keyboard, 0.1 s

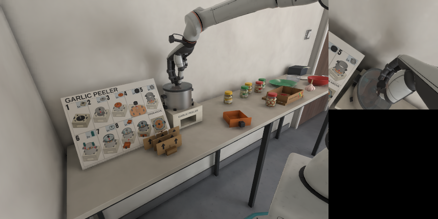R 47 223 829, -1 100 -1, -48 0 88, 22, tips 22 44 176, 34 86 178, 8 87 178, -15 61 80, -31 59 72. Base. Camera 463, -4 42 91, 100 8 0

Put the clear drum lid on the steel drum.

> d1 f3 x15
